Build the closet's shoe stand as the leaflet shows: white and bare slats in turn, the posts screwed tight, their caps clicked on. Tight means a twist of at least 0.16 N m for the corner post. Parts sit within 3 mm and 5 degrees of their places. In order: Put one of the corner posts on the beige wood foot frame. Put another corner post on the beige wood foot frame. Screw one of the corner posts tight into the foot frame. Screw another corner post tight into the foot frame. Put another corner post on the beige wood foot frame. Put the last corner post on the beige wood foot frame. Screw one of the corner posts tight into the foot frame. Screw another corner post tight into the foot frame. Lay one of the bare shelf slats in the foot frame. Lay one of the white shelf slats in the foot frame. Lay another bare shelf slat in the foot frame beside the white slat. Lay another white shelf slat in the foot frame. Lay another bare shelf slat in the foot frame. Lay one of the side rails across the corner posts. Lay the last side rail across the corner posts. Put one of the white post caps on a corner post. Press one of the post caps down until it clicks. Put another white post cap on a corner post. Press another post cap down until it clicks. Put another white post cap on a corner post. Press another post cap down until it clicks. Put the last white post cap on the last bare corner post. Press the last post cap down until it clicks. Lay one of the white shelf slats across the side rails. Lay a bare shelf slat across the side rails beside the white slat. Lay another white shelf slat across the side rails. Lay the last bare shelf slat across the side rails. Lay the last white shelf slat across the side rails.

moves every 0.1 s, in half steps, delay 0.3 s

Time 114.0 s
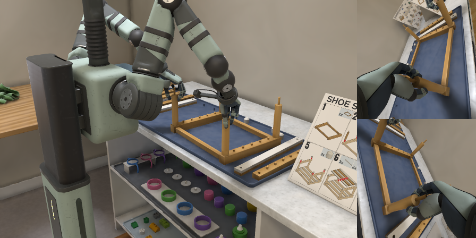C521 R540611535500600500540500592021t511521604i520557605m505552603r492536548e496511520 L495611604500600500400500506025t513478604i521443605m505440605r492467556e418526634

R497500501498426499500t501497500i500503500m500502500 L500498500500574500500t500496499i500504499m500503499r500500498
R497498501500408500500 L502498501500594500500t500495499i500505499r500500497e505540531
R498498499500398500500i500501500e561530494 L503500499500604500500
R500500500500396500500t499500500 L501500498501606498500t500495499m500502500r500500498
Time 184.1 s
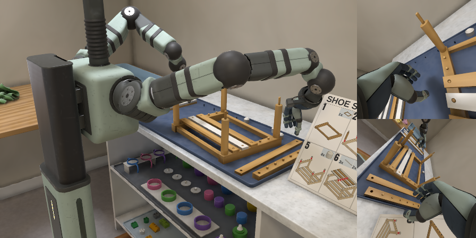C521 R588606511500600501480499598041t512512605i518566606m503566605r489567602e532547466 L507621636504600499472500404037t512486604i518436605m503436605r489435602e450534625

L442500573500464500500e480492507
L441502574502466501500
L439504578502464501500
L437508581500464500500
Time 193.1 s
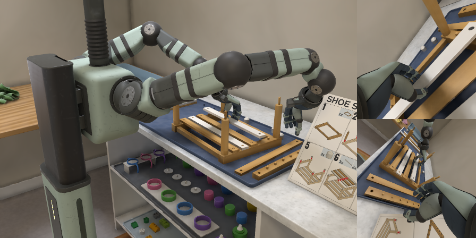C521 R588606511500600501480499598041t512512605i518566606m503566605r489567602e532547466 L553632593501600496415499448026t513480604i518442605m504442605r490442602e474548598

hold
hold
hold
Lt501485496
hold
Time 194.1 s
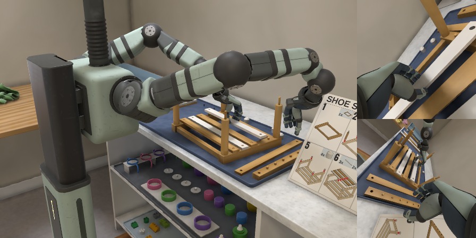C521 R588606511500600501480499598041t512512605i518566606m503566605r489567602e532547466 L553632593501600496415499448026t513480604i518442605m504442606r490442602e474547598

L496506500503500499500
L495514501505498499500e508518498
hold
L496502502
hold
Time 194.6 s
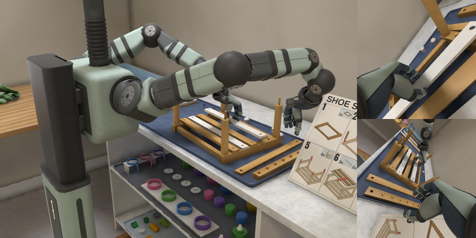C521 R588606511500600501480499598041t512512605i518566606m503566605r489567602e532547466 L553634593501600499415500447026t513480604i518442605m504442606r490442602e475549598

hold
hold
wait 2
L498498499
hold
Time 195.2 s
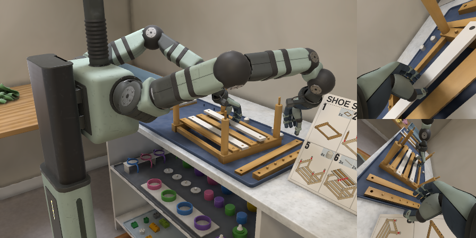C521 R588606511500600501480499598041t512512605i518566606m503566605r489567602e532547466 L553635593502600499415501447026t513480604i518442605m504442606r490442602e475549598

L498500499498500499500e504514509
Le504516514
L497502501
L497504501e504514505
L496504500e505516507
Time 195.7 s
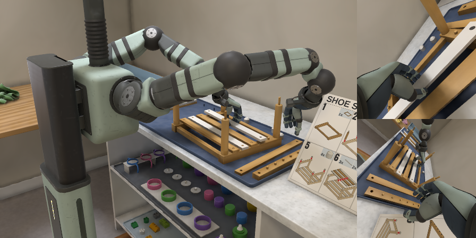C521 R588606511500600501480499598041t512512605i518566606m503566605r489567602e532547466 L553635593502600498415500447026t513480604i518442605m504442606r490442602e475551600

L496506500e505518507
L497506501e505516503
L497506501
L497504501
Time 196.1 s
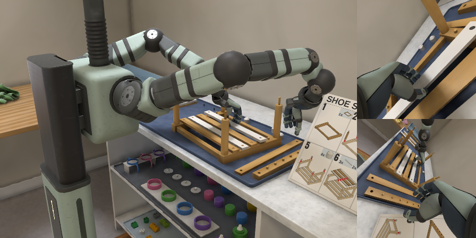C521 R588606511500600501480499598041t512512605i518566606m503566605r489567602e532547466 L553636593502600498415501447026t513480604i518442605m504442606r490442602e476553602

hold
hold
hold
R492482509500496500500 Lt501492498i500504499m500502499r500501500
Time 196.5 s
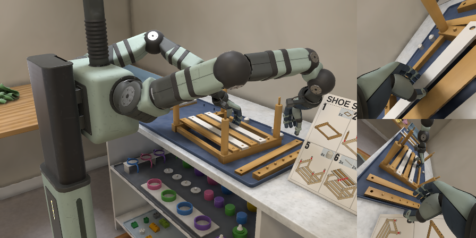C521 R588606511500600501480499598041t512512605i518566606m503566605r489567602e532547466 L553638593502600498415501447026t513480604i518442605m504442606r490442602e476554602

R487466523500490500500 Lt499500500i500501500m500501500r500501500
R478466545499480502500 Lt500501500i500499500m500499500r500499500
R469478565499470502500 Li500499500
R466494575499466502500 Lt500501500i500499500m500499500r500498500
R466510575500464504500 Li500498500m500498500r500498500
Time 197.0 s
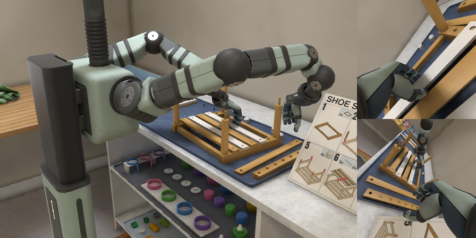C521 R586601515500600501474499597041t512512605i518566606m503566605r489567602e532543470 L553637593502600498415501447027t513482604i518442605m504442606r490442602e476554602

R468540567500466504500 L498496499t500501500r500498500
R473570554501472503500 L496494502t500502500i500499500
R482590536502478501500 L486484513500496500500
R488598521500484500500 L474470529500488500500
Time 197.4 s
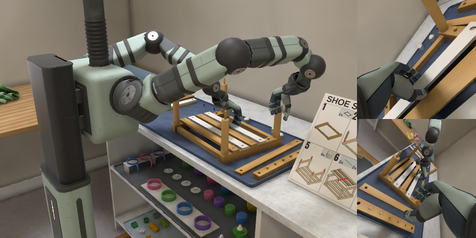C521 R579602531497600499450499587041t512512605i518566606m503566605r489567602e536542481 L553637593502600498415501447030t513482604i518440605m504440606r490439602e476554602

R492596509500490500500 L460454549500482500500m500499500r500499500
R494588503500494500500 L449444561500478500500t500499500
R496568500500496500500 L444442569500474500500
R497544501 L441442574500472500500
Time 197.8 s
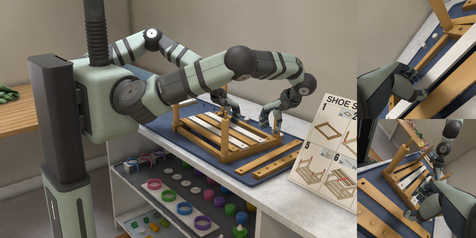C521 R576622538495600498437498578041t512512605i518566606m503566605r489567602e541551486 L550633598502600498419501442032t513483604i518439605m504439606r490438602e472549606

R497520501501498498500 L438448575500470500500i499499500
L437452577499470502500
L438456580499468502500e460478537
L437462581502466501500t499502500i500498500m500499499r500499500e460482533
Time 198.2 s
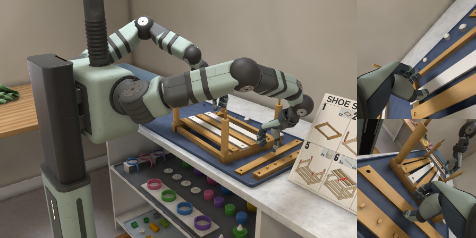C521 R576636538495600498435498576041t512512605i518566606m503566605r489567602e543557488 L538621613503600499432501427032t513483604i518439605m504438606r490438602e463539614

L433470584502466501500t499505500i500495500m500495499r500495500e461474519
L433474584499466502500m500495500e460476516
L433478584500464500500t500504500e464478514
L432486586500462500500e471484511
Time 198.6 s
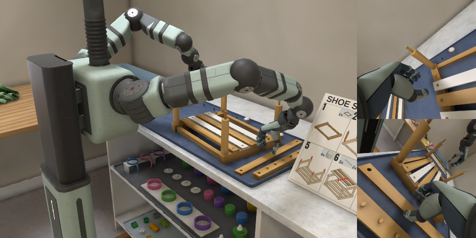C521 R576636538496600499435498576041t512512605i518566606m503566605r489567602e543557488 L524612630502600499452500412034t513483604i517437605m504438605r490437603e453533621

L432490586500462500500e474492513
L432494586500462500500e478494510
L435498585500464500500e483498513
L435500585500464500500
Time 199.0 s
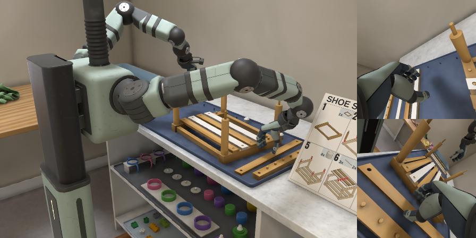C521 R576636538496600499435498576041t512512605i518566606m503566605r489567602e543557488 L510608649502600499478500403042t512488604i517434605m504433605r490433602e444529625

L432506586499464502500e489510519
L431512587501464503500e494510515
L433516584502466501500e495518520
L434520582500470500500
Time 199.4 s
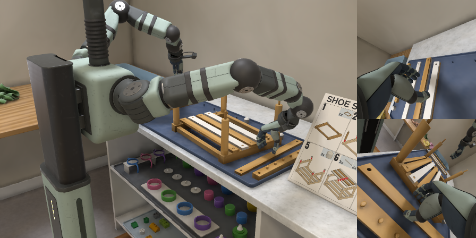C521 R576636538496600499435498576041t512512605i518566606m503566605r489567602e543557488 L496608667502600499506499400042t512488604i517434605m504433605r490433602e440529629

L433528584500472500500
L436532583501472498500
L437538581500474500500
L439542578500476500500
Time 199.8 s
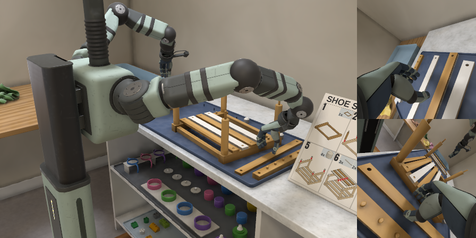C521 R576636538496600499435498576041t512512605i518566606m503566605r489567602e543557488 L481612686501600500530499405042t512488604i517434605m504433605r490433602e437533634

L440546576502478501500
L441550574502480501500
L444552569501482498500
L451550562501486498500
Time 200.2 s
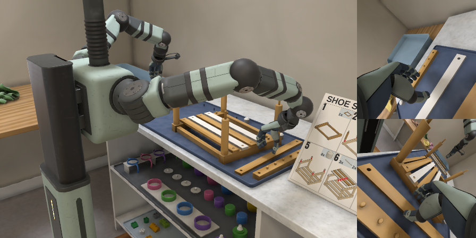C521 R576636538496600499435498576041t512512605i518566606m503566605r489567602e543557488 L466623706501600500550499413042t512488604i517434605m504433605r490433602e437543642

L461538547500490500500
L473526531502494501500
L488512514
L495502501
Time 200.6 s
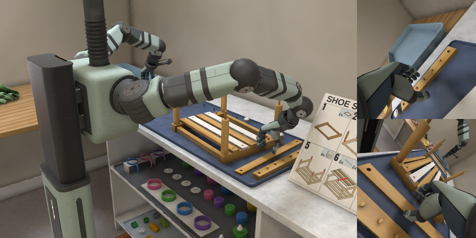C521 R576636538496600499435498576041t512512605i518566606m503566605r489567602e543557488 L456633718501600500558499419042t512488604i517434605m504433605r490433602e438555647

hold
hold
hold
hold
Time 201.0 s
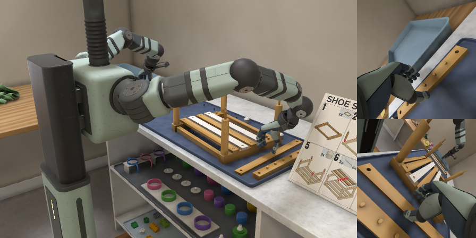C521 R576636538496600499435498576041t512512605i518566606m503566605r489567602e543557488 L454635722501600501560500420042t512488604i517434605m504433605r490433602e438558647

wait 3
L499498495
hold
hold
L498500499498498499500
hold
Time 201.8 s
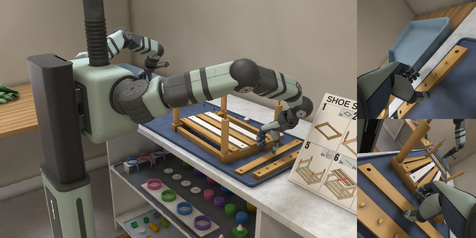C521 R576636538496600499435498576041t512512605i518566606m503566605r489567602e543557488 L454635721501600501560500420042t512488604i517434605m504433605r490433602e438557647

R498502499
R498518499
R501536498498498499500t501503500i500498500m500499500r500498500
R501542498t501507500i500494500m500495500r500495500 L498498496
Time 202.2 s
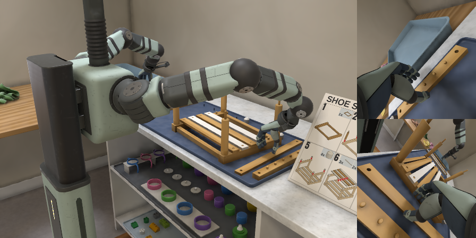C521 R576636538496600499435498576041t512512605i518566606m503566605r489567602e543557488 L454635721501600500560499420042t512488604i517434605m504433605r490433602e438558647

R498538499500500500500t500510500i500491500m500492500r500492500
R497522498t500511500i500490500m500490500r500490500
Rt500501499i500498499m501500500r500494500
Rt500509497i499496498m500500499r500498500
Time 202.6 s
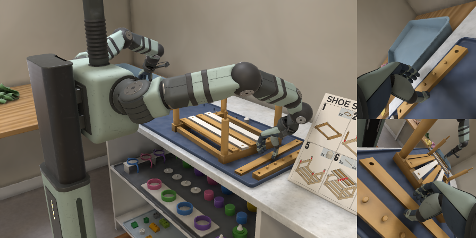C521 R576645539496600498434499575031t513518605i518561606m503562605r489562602e545562490 L454635721501600500560499420042t512488604i517434605m504433605r490433602e438558647

R499502497t501518494i499492497m500498498r501497499
Rt502523493i499489497m500496498r501496499
Rt502521494m500496499
Ri500488497m500495499
